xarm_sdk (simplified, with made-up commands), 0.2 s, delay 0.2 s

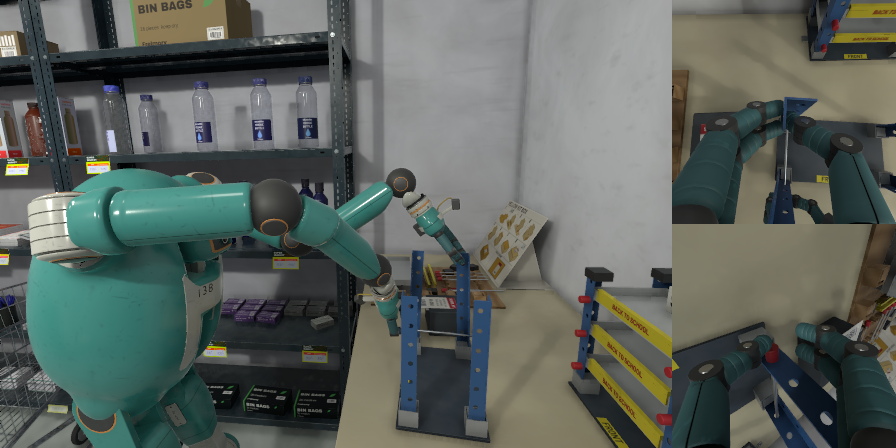R 577 121 80, 26 55 -80, 9 81 58, 23, tips 0 -21 146, 12 19 147, -12 19 147. L 724 106 255, 60 -8 -80, -14 -99 -1, 0, tips 0 6 144, 12 -6 145, -12 -6 146. Base. Camera 507 -781 539, -9 97 -21, 100 8 -3
right.set_servo_cartesian([577.2, 121.0, 80.4, 143.9, 9.2, 167.2])
right.set_gripper_position(152)
right.move_thumb(0.0, -20.6, 145.7)
right.move_index(11.5, 19.3, 146.9)
right.move_middle(-11.5, 18.9, 146.7)
left.set_servo_cartesian([723.8, 106.3, 254.7, -179.6, -37.3, -8.2])
left.set_gripper_position(0)
left.move_thumb(0.0, 5.6, 143.9)
left.move_index(11.5, -6.1, 145.4)
left.move_middle(-11.5, -6.4, 145.6)
base.move(0.0, 0.0, 0.0)

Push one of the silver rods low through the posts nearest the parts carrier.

right.set_servo_cartesian([562.9, 107.3, 69.6, 143.8, 9.6, 167.5])
right.set_gripper_position(143)
right.move_thumb(0.0, -19.7, 145.3)
right.move_index(11.5, 19.1, 146.9)
right.move_middle(-11.5, 19.0, 146.9)
left.set_servo_cartesian([720.3, 107.1, 244.5, -179.8, -36.1, -8.2])
left.move_thumb(0.0, -16.8, 129.5)
left.move_index(11.5, 11.9, 135.6)
left.move_middle(-11.5, 12.3, 135.7)
